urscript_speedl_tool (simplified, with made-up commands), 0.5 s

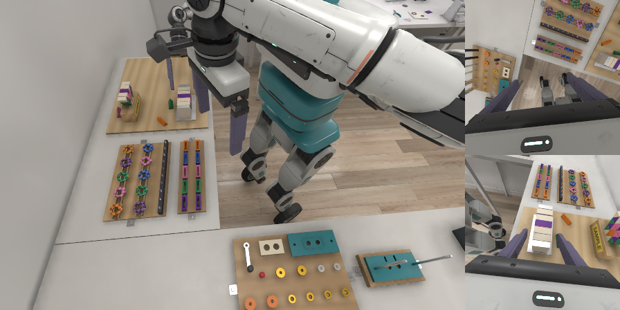R -188 596 742, 7 71 -70, -99 0 -10, 79. L -22 364 321, 0 100 0, -52 0 85, 128. Base. Camera 1532, 2 83 56, 100 -2 0

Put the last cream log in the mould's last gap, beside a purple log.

right: speedl(in_tool([0.041, 0.004, -0.037, 0.01, -0.04, 0.01]), a=5)
right: rq_move(95)
left: speedl(in_tool([0.000, 0.000, 0.000, 0.00, 0.00, 0.00]), a=5)
left: rq_move(0)
set_base([0.000, 0.000, 0.000])
